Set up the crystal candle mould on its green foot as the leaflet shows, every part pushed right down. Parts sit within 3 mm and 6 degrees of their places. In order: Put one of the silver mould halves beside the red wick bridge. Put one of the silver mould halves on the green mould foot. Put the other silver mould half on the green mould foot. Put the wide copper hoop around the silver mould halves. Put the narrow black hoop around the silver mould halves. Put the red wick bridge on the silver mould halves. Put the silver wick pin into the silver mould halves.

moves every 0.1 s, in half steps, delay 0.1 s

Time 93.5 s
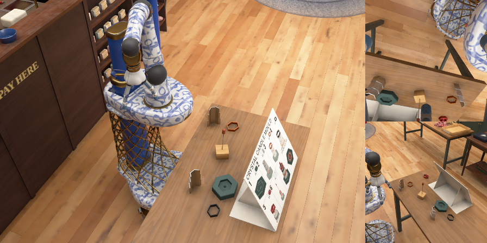C543 R445768581499600500560500580142t500418647i571541647m429541647e450708662

hold
B502496500
B507486500
B514473500
B519462500
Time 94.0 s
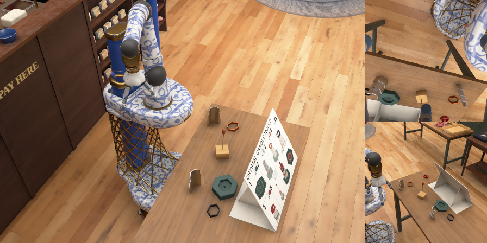C543 R445768576499600500560501580142t500418647i571541647m429541647e450708659

B523455500
B525451500
B525450500
B523453500
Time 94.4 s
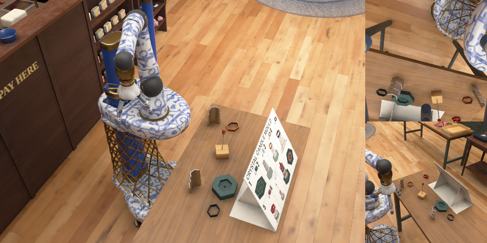C543 R441768553499600500560500580142t500418647i571541647m429541647e446708638

B519462500
B514474500
B507486500
hold
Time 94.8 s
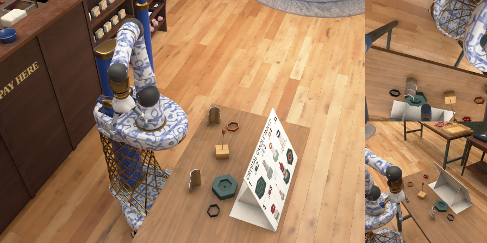C543 R438768537499600500560500580142t500418647i571541647m429541647e443708620

hold
hold
hold
hold
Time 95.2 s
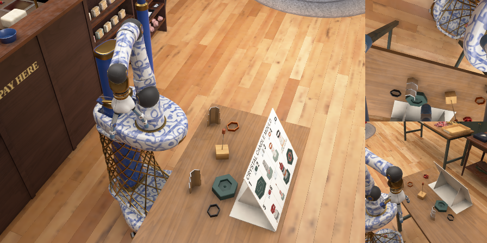C543 R438768537499600500560500580142t500418647i571541647m429541647e443708619

hold
hold
R513506512t500501500i499500500m501500500
R532512528500498500500t500507500i494497500m506497500
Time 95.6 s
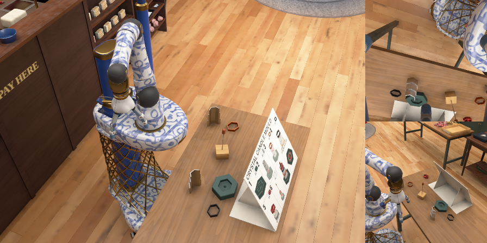C543 R438768537499600500560500580142t500418647i571541647m429541647e443708619

R550518546500492500500t500512500i490494500m510494500
R566524560500488500500t500511500i491494500m509494500
R576528569500484500500t500509499i491495499m509495499
R582530574501480498500t500506500i491495500m509495500
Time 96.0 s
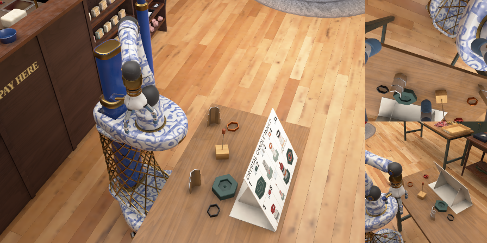C543 R449773546499600500556501583125t500429647i561535647m439535647e438710628

R584532575501476498500t500505500i490495500m510495500
R582532574503474500500t500505500i490494500m510494500
R582532574503474500500t500507500i490494500m510494500e482510519
R582532574502472497500t500508500i490494500m510494500e486508512
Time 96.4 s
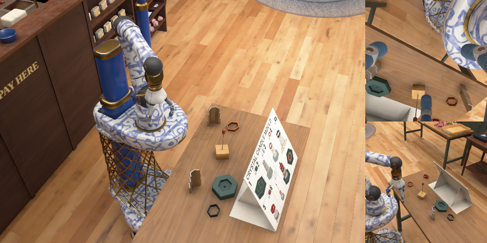C543 R470780564498600499538501593100t500438647i548528647m452528647e432714636

R585532576502472497500t500508500i490494500m510494500
R584532575502472497500t500508500i490494500m510494500
R583532572502470497500t500508500i490494500m510494500
R585532574502470497500t500508500i489494500m511494500
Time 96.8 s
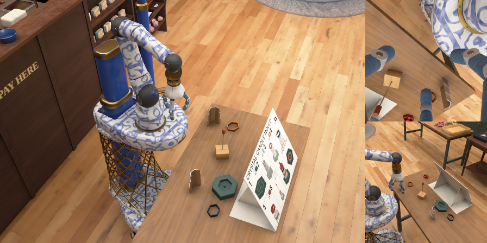C543 R489788581499600499517501599075t500448647i537521647m463521647e430715637

R584532575502472497500t500511500i489494500m511494500
R585532576502472497500t500512500i489494500m511494500e536482467
R585530574504474498500t500512500i490494500m510494500e549482463
R585530574504476498500t500512500i495497500m505497500
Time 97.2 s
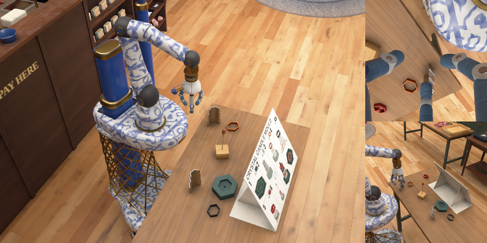C543 R508795597499600499495501600047t500461647i524514647m476514647e434711630

R582532571502478497500t500512500i496497500m504497500
R579534569502480497500t500512500
R567538558502484497500t500505498i490494496m510494496
R552538545502488497500t500502500i499500500m501500500
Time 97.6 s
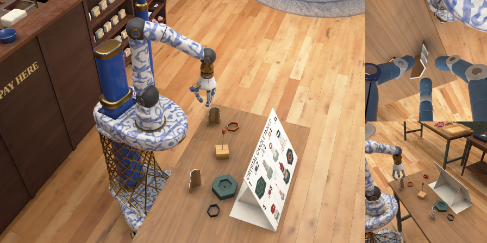C543 R526803612499600499480501598029t500476647i519511647m481511647e449708619

R532534528502492497500t500502500i501501500m499501500
R518528513
R506516505
hold
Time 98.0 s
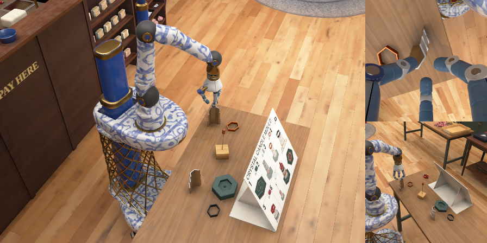C543 R532810618499600500475500597026t500479646i518510646m482510646e460708613

hold
hold
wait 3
R501500498
hold
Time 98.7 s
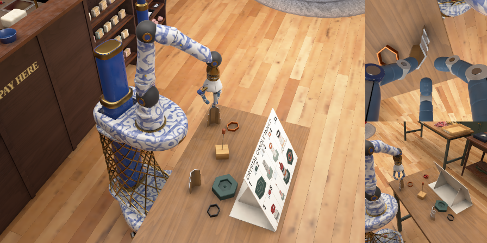C543 R532810618500600500475500597026t500479646i518511646m482511646e460708613

hold
hold
R503508500
R506518499
R506526499
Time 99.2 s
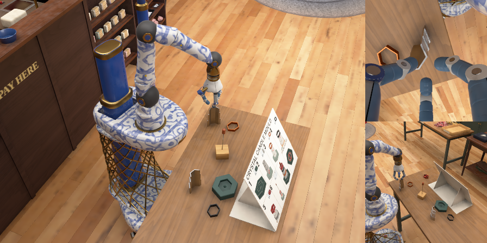C543 R532811617500600500475500597026t500479646i518511646m482511646e461708612

R503528500t500502500i498499500m502499500
R500524500t500504500i496498500m504498500
R500520500t500504500
Rt500504500i496498500m504498500
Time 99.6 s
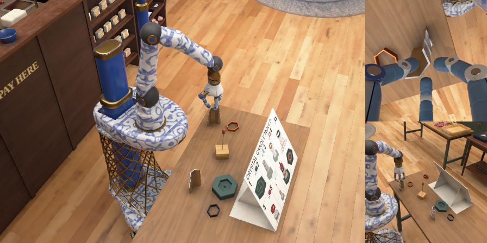C543 R533817617500600500475500597023t500481646i517510647m483510647e465708609

R500502500t500501500i499499500m501499500
Rt500506497i491495496m509495496
Rt500502500i498499500m502499500
Rt500503501i497498501m503498501
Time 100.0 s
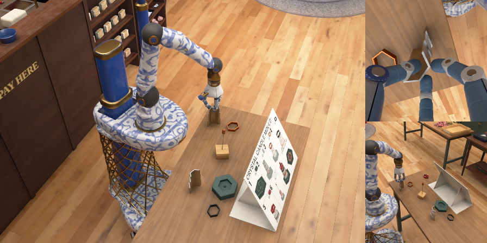C543 R533818617500600500475500597013t500485646i513507646m487507646e466708609

Ri499499502m501499502
Rt500504501i497498501m503498501
Rt500505500i495497500m505497500
Rt500501500i495497500m505497500
